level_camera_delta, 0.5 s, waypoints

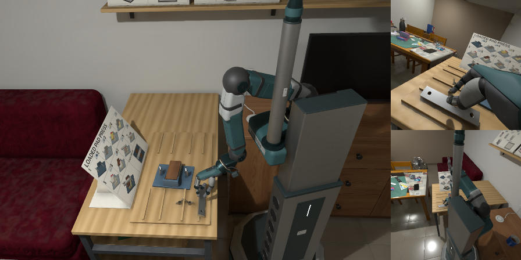R -14 1038 844, -23 88 -41, -97 -23 6, 3, tips 15 33 124, 16 58 125, 7 43 75. Base. Camera 1099, -3 63 78, 100 4 0

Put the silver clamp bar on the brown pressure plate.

R500510502509501475522t500486500i499516500m500500500 B500500500
